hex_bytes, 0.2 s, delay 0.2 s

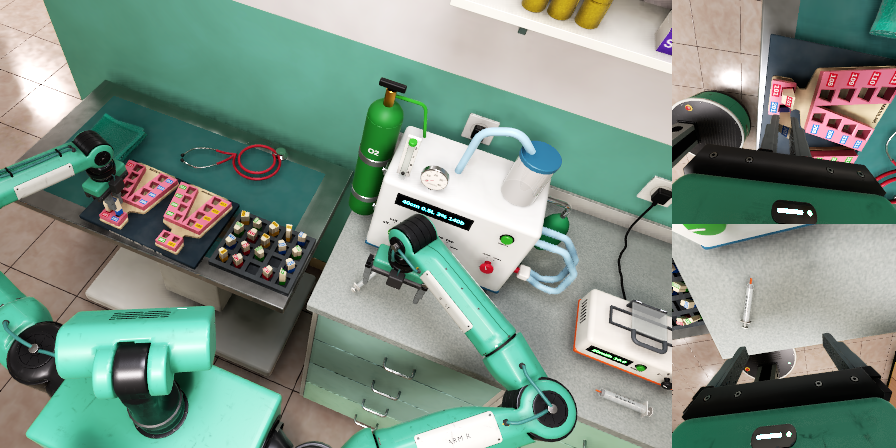R 235 991 543, 0 100 0, 93 0 -37, 110. L -484 1148 848, 1 100 0, 40 0 92, 15. Camera 1248, 9 81 58, 99 -11 0

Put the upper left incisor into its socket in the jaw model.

8008008008008008000007FF7F4837800800800E5D
